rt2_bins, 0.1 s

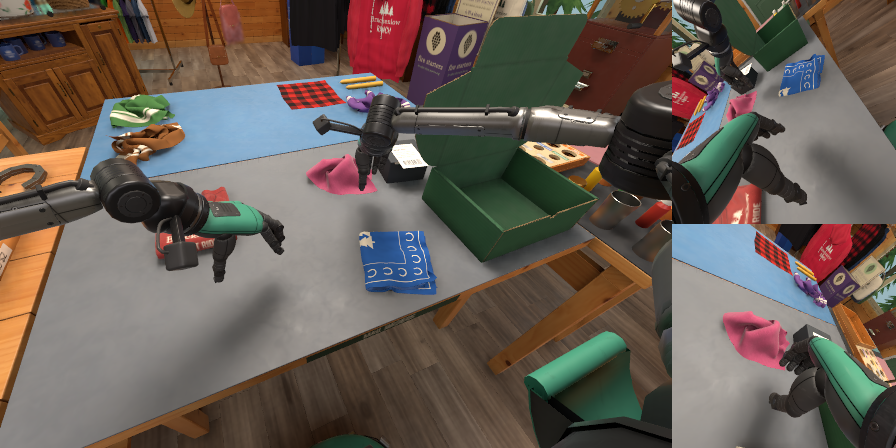R 601 -320 101, 1 -1 -100, 87 -49 2, 44, tips 15 17 124, 21 76 125, 4 76 125, -12 77 122, -28 79 110. L 448 -27 105, 0 0 -100, -25 97 0, 96, tips 15 10 124, 21 -100 126, 4 -104 125, -12 -105 122, -28 -103 103. Base. Head -23 40. Camera 128 -33 506, 63 -30 -72, -39 -92 5

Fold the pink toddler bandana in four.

0 132 124 126 127 128 118 139 128 128 128 128 128 128 128 128 128 128 128 128 128 128 128 128 128 128 128 128 128 0 128 128 128 128 128 128 128 128 128 128 128 128 128 128 128 128 128 128 128 128
